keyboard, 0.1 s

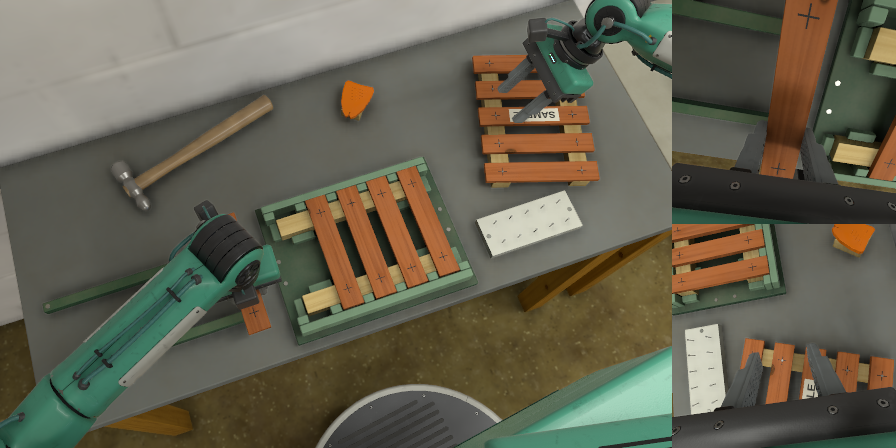R 291 907 542, -47 87 -16, -32 0 95, 48. L -136 979 243, 0 100 -1, 95 0 33, 35. Base. Camera 1060, 0 94 34, 100 0 0

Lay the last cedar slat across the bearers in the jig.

L> d22 w6 x10
